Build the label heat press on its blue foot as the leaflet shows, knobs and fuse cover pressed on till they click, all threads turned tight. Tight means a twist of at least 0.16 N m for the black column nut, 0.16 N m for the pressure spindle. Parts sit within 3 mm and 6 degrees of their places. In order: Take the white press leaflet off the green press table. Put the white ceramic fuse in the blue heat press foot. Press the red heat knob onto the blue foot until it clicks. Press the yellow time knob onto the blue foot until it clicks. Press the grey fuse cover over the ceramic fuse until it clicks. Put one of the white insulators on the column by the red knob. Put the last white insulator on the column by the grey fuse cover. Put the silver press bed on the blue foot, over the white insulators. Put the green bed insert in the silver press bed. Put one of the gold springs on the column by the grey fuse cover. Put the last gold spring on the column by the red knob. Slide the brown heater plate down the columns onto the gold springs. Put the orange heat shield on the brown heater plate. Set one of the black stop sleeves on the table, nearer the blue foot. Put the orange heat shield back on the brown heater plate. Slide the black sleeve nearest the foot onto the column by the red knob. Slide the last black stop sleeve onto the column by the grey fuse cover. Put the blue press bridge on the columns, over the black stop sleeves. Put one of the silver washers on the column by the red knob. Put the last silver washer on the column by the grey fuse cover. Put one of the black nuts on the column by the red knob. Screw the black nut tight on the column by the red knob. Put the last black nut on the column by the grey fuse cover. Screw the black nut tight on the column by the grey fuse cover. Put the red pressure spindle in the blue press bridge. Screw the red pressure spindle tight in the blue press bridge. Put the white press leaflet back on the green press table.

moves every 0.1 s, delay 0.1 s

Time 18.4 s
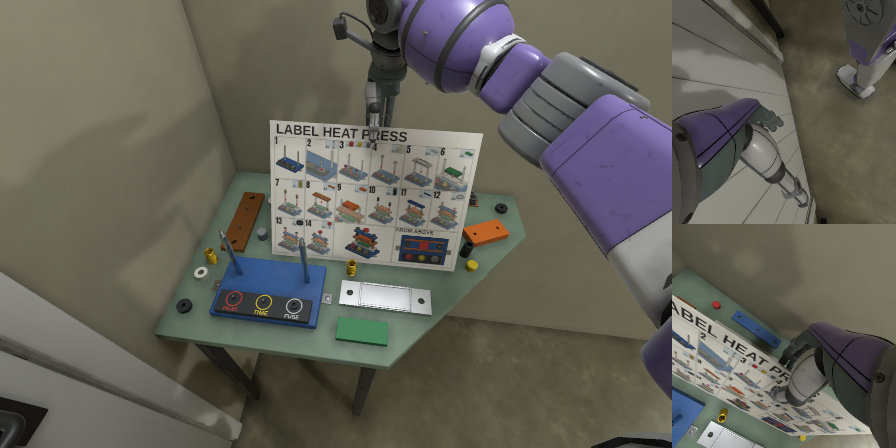C550 R519590381494587452510549587032t515523624i521571625m504571625r488571622e558543319 L426731189502576435530438428096t515512623i521394624m504394625r487393622e438605194 E482550

Rm500496500r500495500
Rt500503500i500496500m500496500r500495500
Rm500496500r500495500
Rt500502500i500496500m500496500r500495500
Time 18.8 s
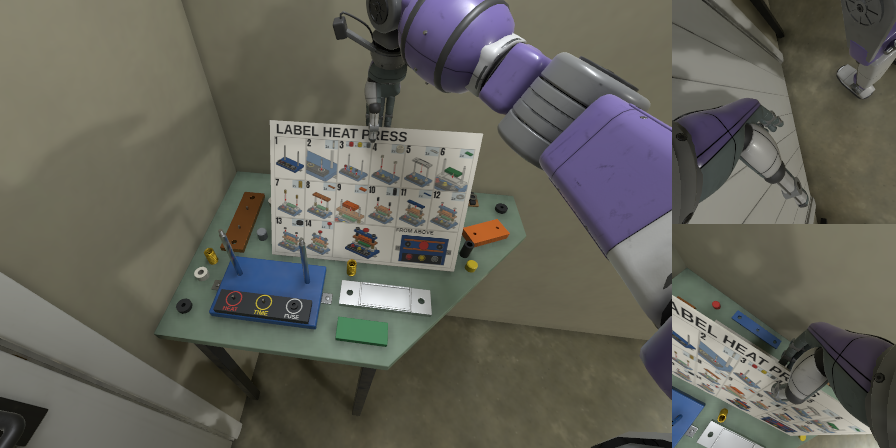C550 R519590381494587452510549587024t515527624i521566625m504566625r488565622e558543319 L426731189502576435530438428096t515512623i521394624m504394625r487393622e438605194 E482550

Rt500503500i500496500m500496500r500495500
Ri500496500m500496500r500495500
Rt500503500i500496500m500496500r500495500
Rt500503500i500496500m500496500r500494500
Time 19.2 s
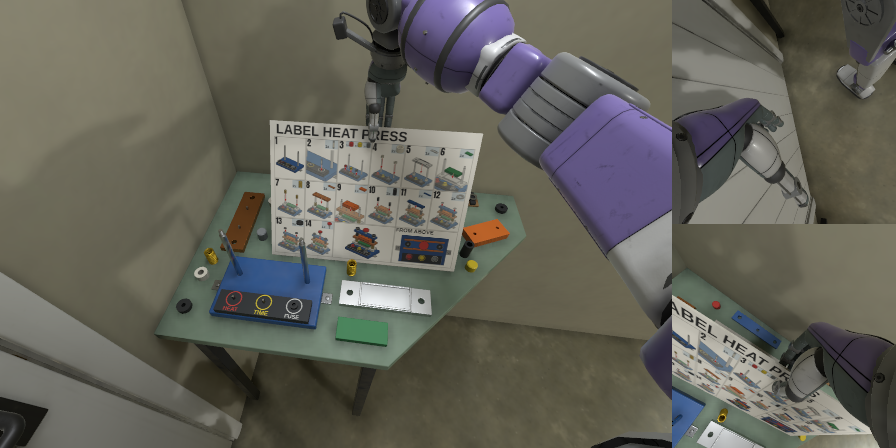C550 R519590381494587452510549587016t515530624i521561625m504561625r488559622e558543319 L426731189502576435530438428096t515512623i521394624m504394625r487393622e438605194 E482550

Rt500503500i500496500m500496500r500494500
Rt500503500i500496500m500496500r500499499
Rt499503500i500496500m500496500r500501499
Rt499503500i500496500m500496500
